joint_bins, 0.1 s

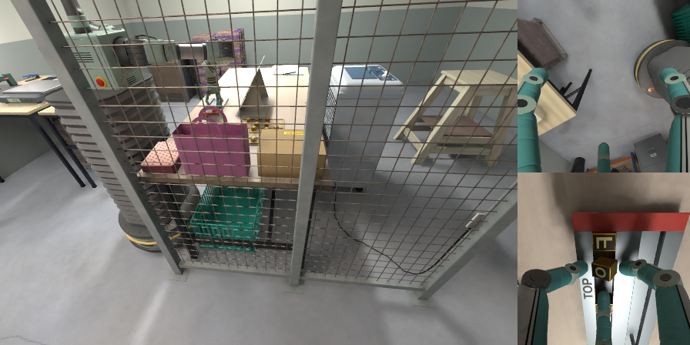R joints 83 66 -109 110 -125 80 142, 411 -372 37, -1 0 -100, 46 89 -1, 46, tips 0 -31 147, 27 15 147, -26 15 146. L joints 92 -15 76 97 -46 -131 55, 468 413 270, 0 0 -100, 0 -100 0, 142, tips 0 82 147, 71 -41 147, -71 -41 147. Torso joints 355. Base. Camera -905 -906 579, 76 16 -63, 17 -98 -5

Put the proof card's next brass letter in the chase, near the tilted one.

128 128 128 127 128 128 127 82 128 128 128 128 128 128 128 128 128 128 128 128 128 128 128 128 255 128 128 128 128 128 128 128 128 128 128 128 128 128
